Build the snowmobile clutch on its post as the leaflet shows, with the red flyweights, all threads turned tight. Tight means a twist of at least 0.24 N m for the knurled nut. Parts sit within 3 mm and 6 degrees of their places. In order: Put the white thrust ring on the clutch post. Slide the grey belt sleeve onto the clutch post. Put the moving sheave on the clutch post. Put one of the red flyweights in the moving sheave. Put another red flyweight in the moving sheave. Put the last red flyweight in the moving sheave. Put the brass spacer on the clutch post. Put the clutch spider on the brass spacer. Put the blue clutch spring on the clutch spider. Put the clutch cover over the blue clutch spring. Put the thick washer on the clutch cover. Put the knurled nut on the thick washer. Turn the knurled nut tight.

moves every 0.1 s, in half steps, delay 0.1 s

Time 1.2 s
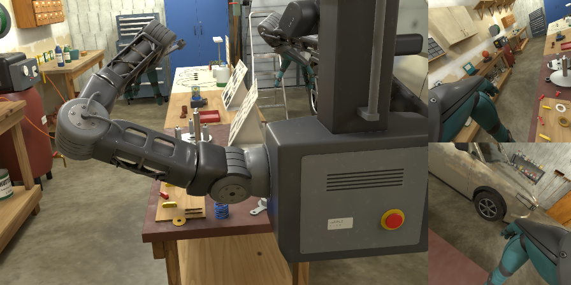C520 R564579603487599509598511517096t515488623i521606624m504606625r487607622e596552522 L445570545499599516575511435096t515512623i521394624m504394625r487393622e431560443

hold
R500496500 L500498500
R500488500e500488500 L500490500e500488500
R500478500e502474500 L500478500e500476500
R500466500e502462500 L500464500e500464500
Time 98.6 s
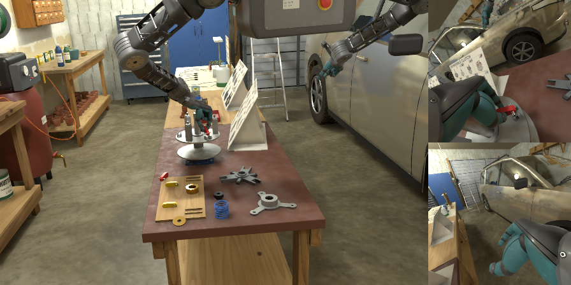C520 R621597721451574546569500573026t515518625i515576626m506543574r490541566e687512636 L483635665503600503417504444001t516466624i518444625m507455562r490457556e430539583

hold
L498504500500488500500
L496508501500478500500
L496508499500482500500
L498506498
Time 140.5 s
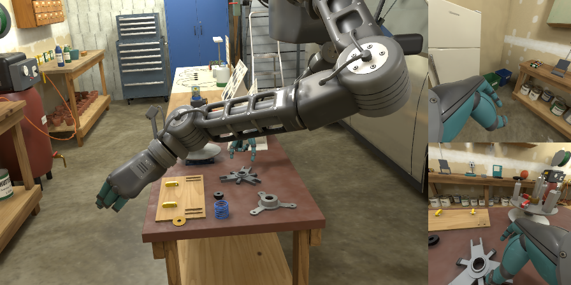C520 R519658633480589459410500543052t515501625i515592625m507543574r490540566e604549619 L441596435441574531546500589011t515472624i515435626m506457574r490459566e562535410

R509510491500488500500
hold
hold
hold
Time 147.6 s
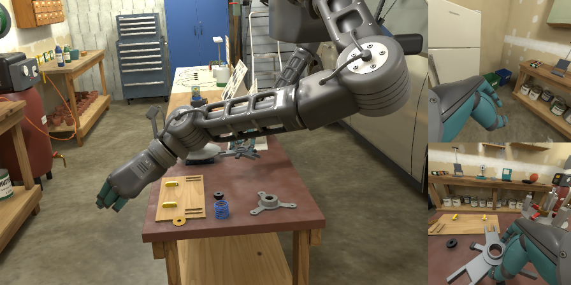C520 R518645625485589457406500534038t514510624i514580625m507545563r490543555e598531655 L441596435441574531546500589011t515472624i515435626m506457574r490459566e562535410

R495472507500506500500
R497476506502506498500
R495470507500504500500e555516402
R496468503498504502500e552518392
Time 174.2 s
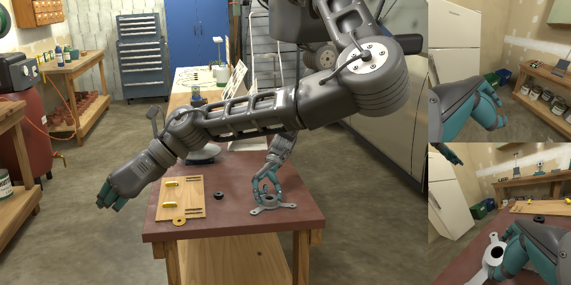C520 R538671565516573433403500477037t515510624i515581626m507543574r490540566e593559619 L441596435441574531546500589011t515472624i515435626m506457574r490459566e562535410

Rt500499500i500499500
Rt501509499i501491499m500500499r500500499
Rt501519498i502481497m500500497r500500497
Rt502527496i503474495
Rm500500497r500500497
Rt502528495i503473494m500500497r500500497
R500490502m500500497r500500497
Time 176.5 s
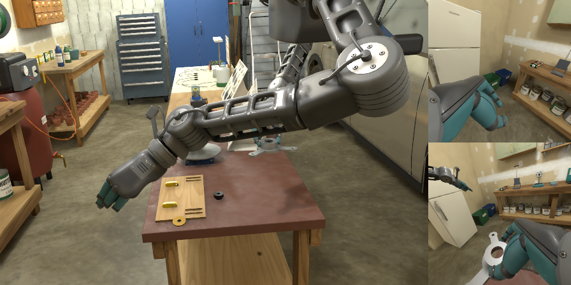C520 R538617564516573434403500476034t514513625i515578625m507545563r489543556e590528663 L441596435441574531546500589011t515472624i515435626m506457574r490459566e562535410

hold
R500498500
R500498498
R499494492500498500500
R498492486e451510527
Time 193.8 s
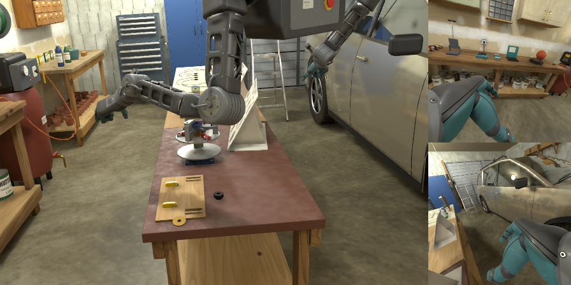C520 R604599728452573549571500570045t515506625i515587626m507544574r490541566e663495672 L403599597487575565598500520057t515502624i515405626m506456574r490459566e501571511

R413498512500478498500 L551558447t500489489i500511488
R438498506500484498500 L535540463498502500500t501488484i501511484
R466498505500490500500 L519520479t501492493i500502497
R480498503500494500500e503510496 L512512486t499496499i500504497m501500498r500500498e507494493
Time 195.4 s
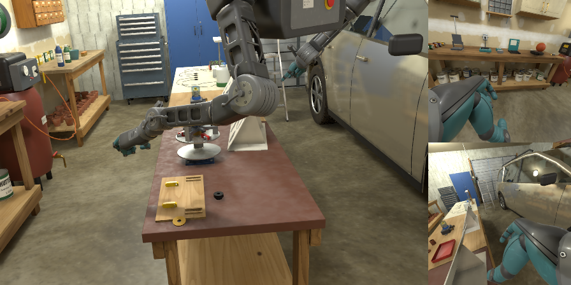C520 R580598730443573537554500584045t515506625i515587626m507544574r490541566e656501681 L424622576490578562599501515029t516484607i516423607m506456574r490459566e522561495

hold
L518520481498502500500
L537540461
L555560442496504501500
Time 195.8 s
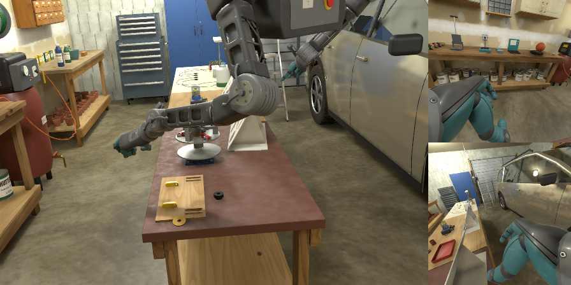C520 R580598731443573537555500584045t515506625i515587626m507544574r490541566e656501681 L425624573490578562599501514029t516484607i516423607m506456574r490459566e522560495

L560564437496504501500
L562568435496504501500
L564570433496504499500
L564570433496504499500
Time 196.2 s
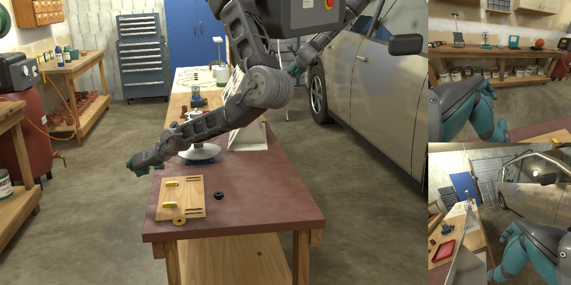C520 R580598730443573537555500584045t515506625i515587626m507544574r490541566e656501681 L438638561491580560599502512029t516484607i516423607m506456574r490459566e530555491

L562568433496504501500
L564570433496504501500
L562570433496504501500
L560568433496504501500
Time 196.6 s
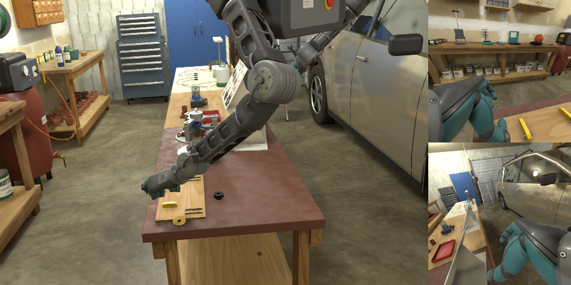C520 R580598730443573537555500584045t515506625i515587626m507544574r490541566e656501681 L451652547493581558600502509029t516484607i516423607m506456574r490459566e534552488

L560564437496504499500
L550554449496504499500
L535538463
L517520479
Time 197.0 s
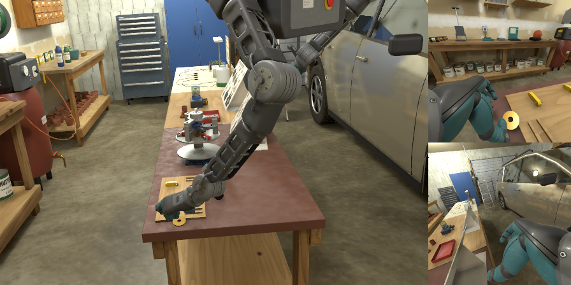C520 R580598730443573537555500584045t515506625i515587626m507544574r490541566e656501681 L462665535495583556600502506029t516484607i516423607m506456574r490459566e534552488

hold
hold
hold
hold
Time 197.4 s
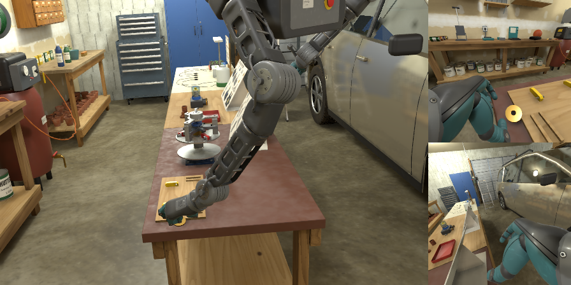C520 R580598730443573537555500584045t515506625i515587626m507544574r490541566e656501681 L463666533495583556600502506029t516484607i516423607m506456574r490459566e534552489

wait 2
L495514521
L489526540
L489534550
L492532543500500502500
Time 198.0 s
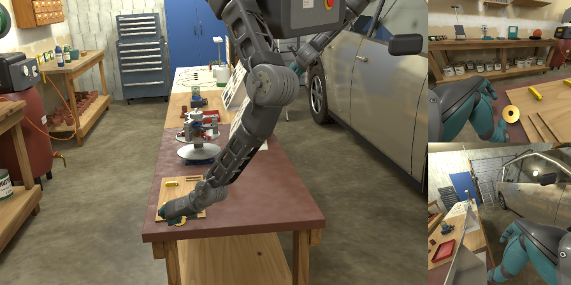C520 R580598730443573537555500584045t515506625i515587626m507544574r490541566e656501681 L462669537495583556600502506029t516484607i516423607m506456574r490459566e532555492

L496530529
L498522518500500500500
L501514508
hold
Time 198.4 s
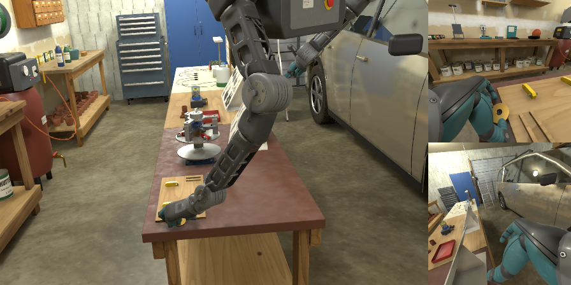C520 R580598730443573537555500584045t515506625i515587626m507544574r490541566e656501681 L461675544494583556600503506029t516484607i516423607m506456574r490459566e530561498

hold
hold
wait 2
L500502498
L500506498
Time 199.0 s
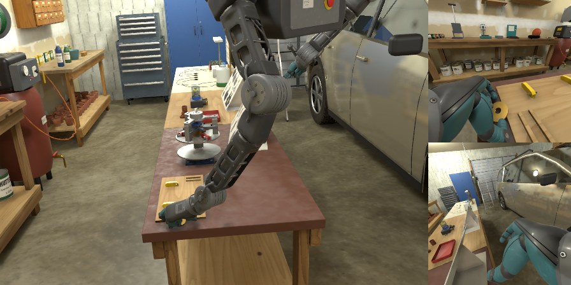C520 R580598730443573537555500584045t515506625i515587626m507544574r490541566e656501681 L461675544494583556600503506029t516484607i516423607m506456574r490459566e530561499

L500508498
L500510500e497506510
L500510498e497508510
L500510500
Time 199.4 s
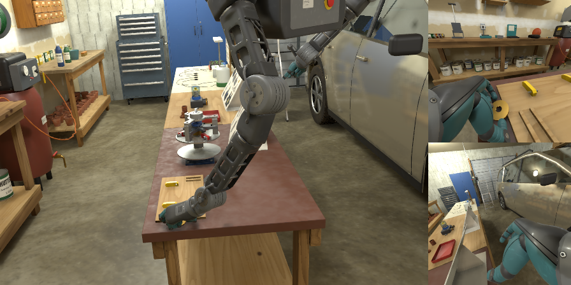C520 R580598730443573537555500584045t515506625i515587626m507544574r490541566e656501681 L461677544494583556600503506029t516484607i516423607m506456574r490459566e529562500

L500500500
hold
hold
hold
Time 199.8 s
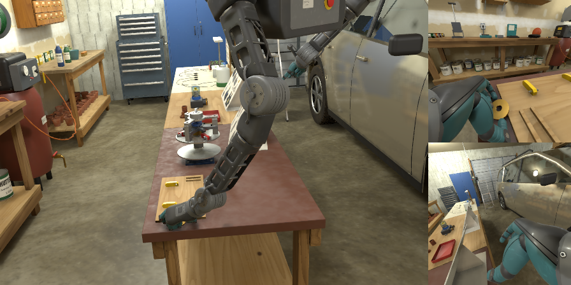C520 R580598730443573537555500584045t515506625i515587626m507544574r490541566e656501681 L461677544495583556600503506029t516484607i516423607m506456574r490459566e529562500

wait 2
Lt500499500i500501500
L500498500t500495500i500505501
hold
L500496498t501495500i501505500
Lt500500499i500501499
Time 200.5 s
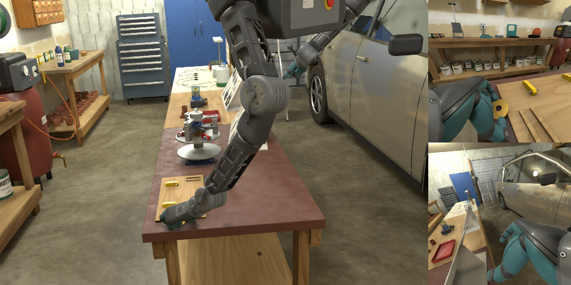C520 R580598730443573537555500584045t515506625i515587626m507544574r490541566e656501681 L461677544494583556600503506024t516480607i516426608m506456574r490459566e529562500

Lt500498499i501503498m500500498r500500498
Lt500497499i501504498m500500497r500500497
Li500504499m500500497r500500497
Lt500496499i500505499m500500497r500500497
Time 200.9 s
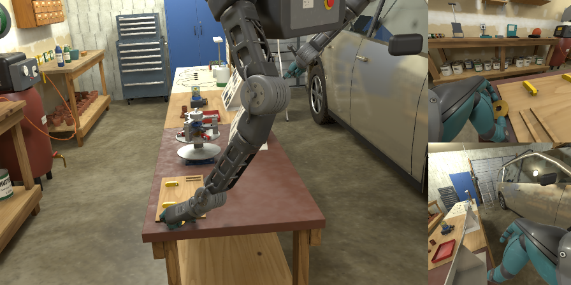C520 R580598730443573537555500584045t515506625i515587626m507544574r490541566e656501681 L461677544494583556600503506023t516479606i517428607m506456572r490459564e530562500

Lt500495499m500500497r500500497
Li501505499m500500497r500500497
Lm500500497r500500497
Lm500500497r500499497
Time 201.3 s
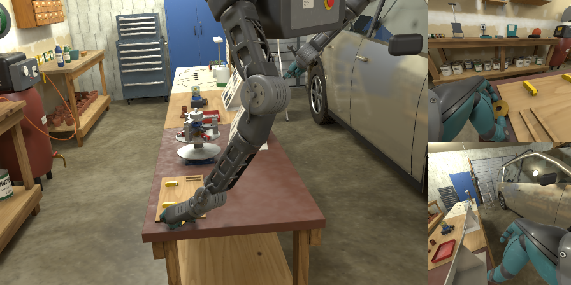C520 R580598730443573537555500584045t515506625i515587626m507544574r490541566e656501681 L461677544494583556600503506022t517479606i517428608m506456568r490459560e530562500

hold
Lm500500497r500499498
L500498502
L500490502
L500478502m500499499r500499499
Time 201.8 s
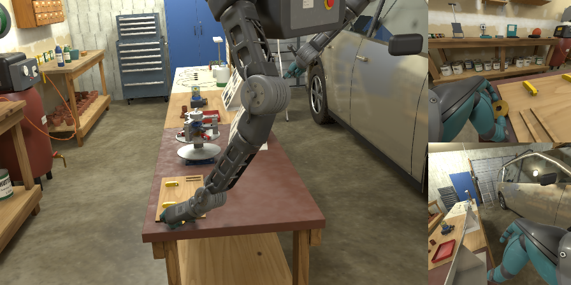C520 R580598730443573537555500584045t515506625i515587626m507544574r490541566e656501681 L461677544494583556600503506022t517479606i517428608m506456564r490458557e530562500

L500470498
L498466502
L498458518500504502500
L501450540498508502500
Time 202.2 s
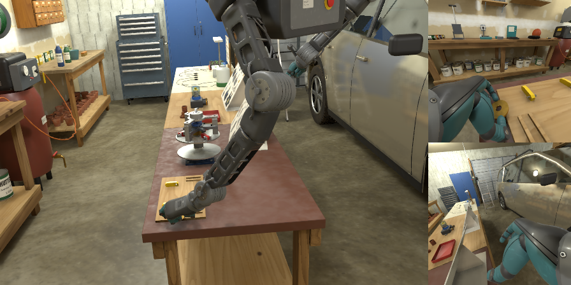C520 R580598730443573537554500584045t515506625i515587626m507544574r490541566e656501681 L461671544495583556600503506022t516479606i517428608m506455563r490457556e533559497

L503444566496512503500
L504442586494516503500
L501440599494518503500
L503438596494520503500
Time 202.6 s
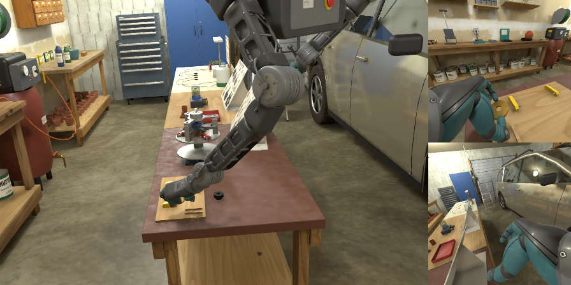C520 R580598730443573537555500584045t515506625i515587626m507544574r490541566e656501681 L462660556497584554600505498022t516479606i517428608m506455563r490457556e537555495

L503438596494520503500
L503438594494520503500
L501438597495518505500
L501440597495518505500
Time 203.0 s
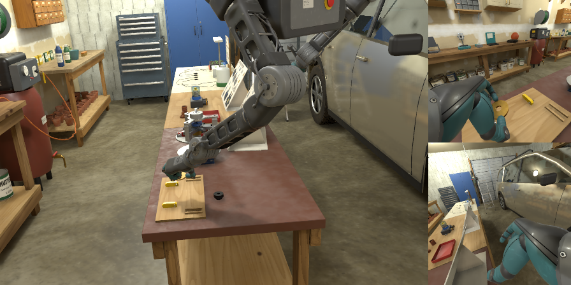C520 R580598730443573537555500584045t515506625i515587626m507544574r490541566e656501681 L462647575503586550598506484022t516479606i517428608m506455563r490457556e538556495

L503440598494518503500
L501440599494520503500e455524508
L501442601494520503500e430528503
L501448601495520505500e419532511
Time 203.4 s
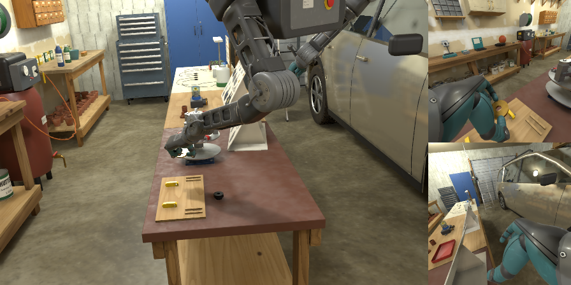C520 R580598730443573537555500584045t515506625i515587626m507544574r490541566e656501681 L463635595506589546595508471022t516479606i517428608m506455563r490457556e533559498

L502456605495518505500e430536532
L504464606495518505500
L505470610497518504500
L503474613497520504500e424536567
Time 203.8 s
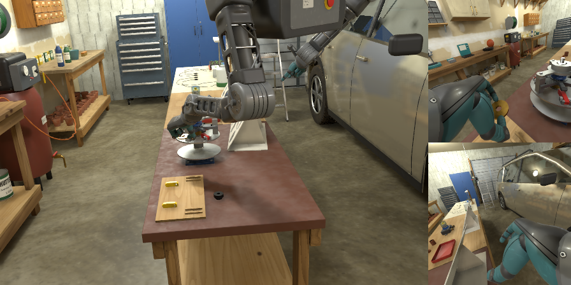C520 R580598730443573537555500584045t515506625i515587626m507544574r490541566e656501681 L464626613509591541591510460022t516479606i517428608m506455563r490457556e519567504

L503476613497520504500e419532571
L499476611495518505500e428524580
L505476612495518505500e427516586
L505474612497518504500e423510589
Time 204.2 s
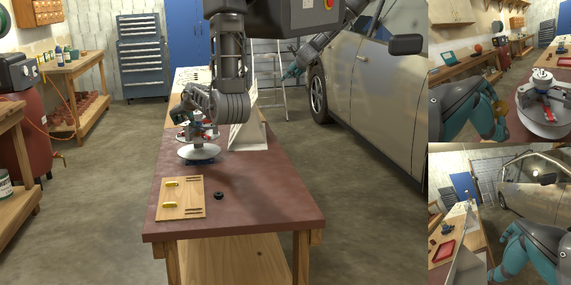C520 R580598730443573537555500584045t515506625i515587626m507544574r490541566e656501681 L465621639511592537583511446022t516479606i517428608m506455563r490457556e505573520

L500476609497518506500e419502590
L504478604497518504500e432494592
L502480587497514504500e442488578
L502484562498510502500e453486557
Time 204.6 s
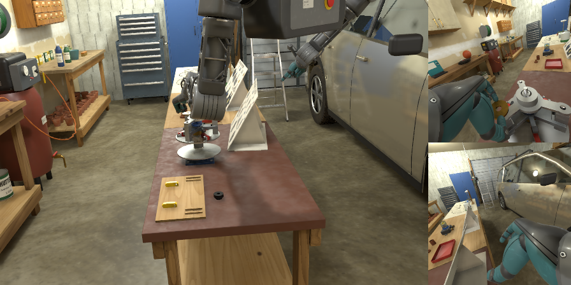C520 R580598730443573537555500584045t515506625i515587626m507544574r490541566e656501681 L466616661511594532575513435022t516479606i517428608m506455563r490457556e490574538

L500494530e469490528
L499498510500502500500
hold
hold
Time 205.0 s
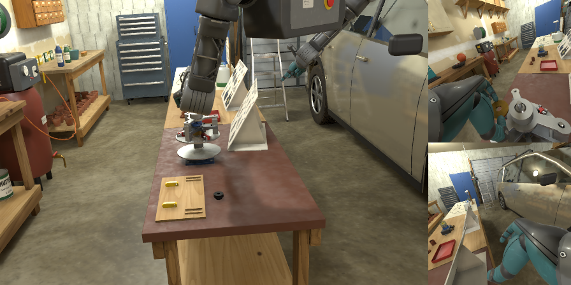C520 R580598730443573537555500584045t515506625i515587626m507544574r490541566e656501681 L466614670511595531572513432022t516479606i517428608m506455563r490457556e484572546

hold
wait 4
L512500515e494496513
L522500529e485492526
L527498539500500502500e482490535
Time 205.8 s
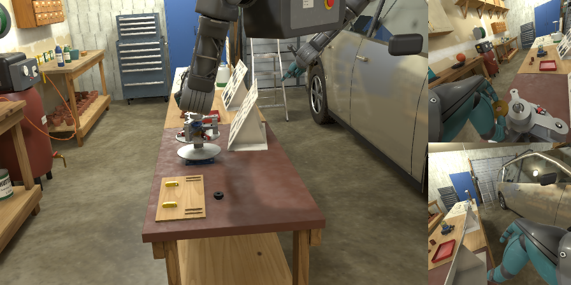C520 R580598730443573537555500584045t515506625i515587626m507544574r490541566e656501681 L468614671512594531572513432022t516479606i517428608m506455563r490457556e483572547

L527500535e484490534
L524504529e494494529
L519506524
Lt501497500i501506498
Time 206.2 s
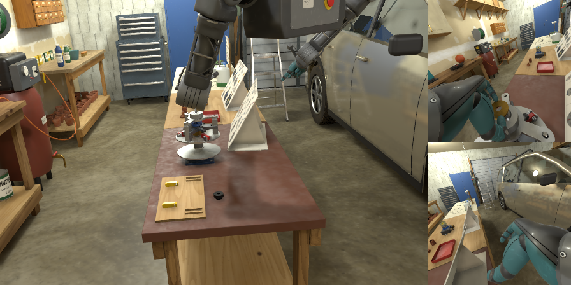C520 R580598730443573537555500584045t515506625i515587626m507544574r490541566e656501681 L473615678511595531572514432022t516479606i517428608m506455563r490457556e481570554

L503500504
hold
hold
hold
L500502500500500502500
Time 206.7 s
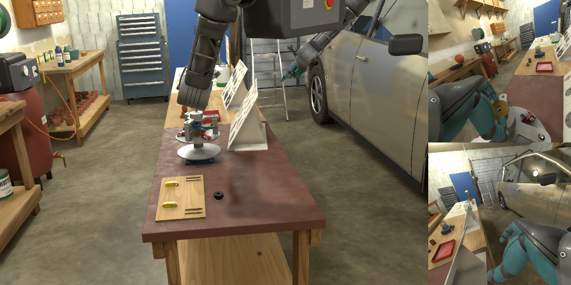C520 R580598730443573537555500584045t515506625i515587626m507544574r490541566e656501681 L474615679511595531572514432023t517479607i517428608m506455563r490457556e481570555

L498504502501500504500
L500506502501500504500
L500504500
L500506500
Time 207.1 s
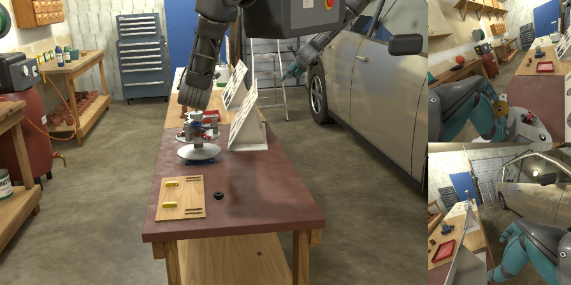C520 R580598730443573537555500584045t515506625i515587626m507544574r490541566e656501681 L474616679509595531572516432023t517479607i517428608m506455563r490457556e482570556

hold
L500504500
L500504500
L500506498
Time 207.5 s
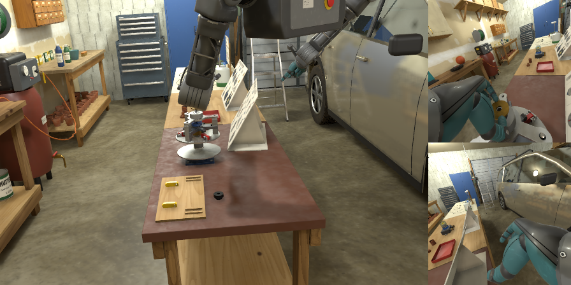C520 R580598730443573537555500584045t515506625i515587626m507544574r490541566e656501681 L474616679509595531572516432023t517479607i517428608m506455563r490457556e482570556

L500504500
L500506500
L500508500
L500510500
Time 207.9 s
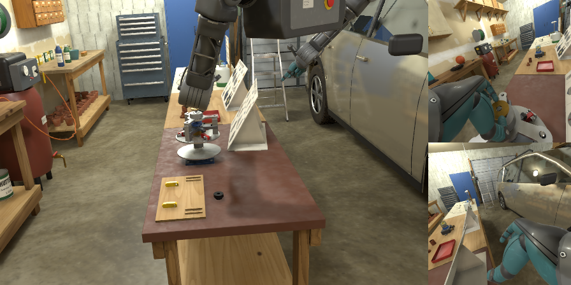C520 R580598730443573537555500584045t515506625i515587626m507544574r490541566e656501681 L474618679509595531572516432023t517479607i517428608m506455563r490457556e482570556

L500512500
L500512500
L500510500
L500500500
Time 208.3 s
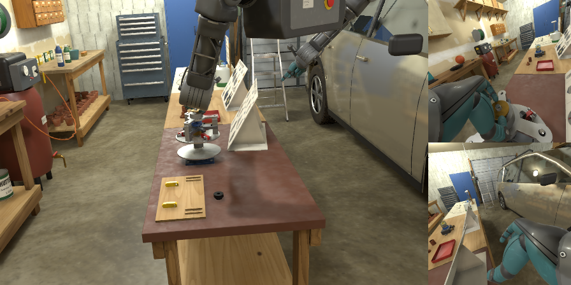C520 R580598730443573537555500584045t515506625i515587626m507544574r490541566e656501681 L474620679509595531572516432023t518479607i517428608m506455563r490457556e483570556

hold
hold
hold
hold
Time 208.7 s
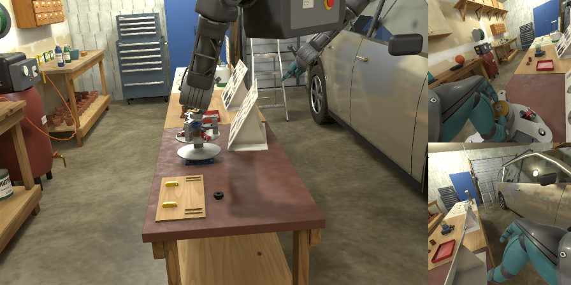C520 R580598730443573537555500584045t515506625i515587626m507544574r490541566e656501681 L474620679509595531572516432023t518479607i517428608m506455563r490457556e483570556

hold
Lt499496499
Lt499498500i500503499
L500498500t500501500i500499500
Lt500503500i500498500
Lt499504500i500496500
Lt499504501i499494500m500501503r500501503
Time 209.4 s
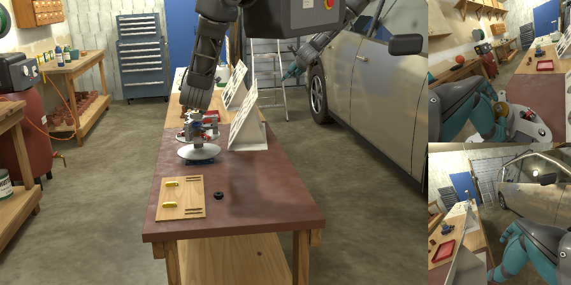C520 R580598730443573537555500584045t515506625i515587626m507544574r490541566e656501681 L474620679509595531572516432026t517481607i517427608m506455563r490457556e483570556

Lt499503500m500501507r500502506
Lm500502507r500502506
L500498498m500500506r500501505
Lm500500504r500501504
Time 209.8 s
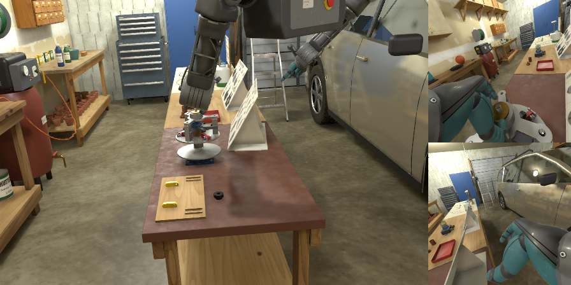C520 R580598730443573537555500584045t515506625i515587626m507544574r490541566e656501681 L474620679509595531572516432030t516485607i516421608m506457570r490459562e483570556

L500496500m500499503r500500503
L500484502
L500468502m500500501r500500501
L498458500
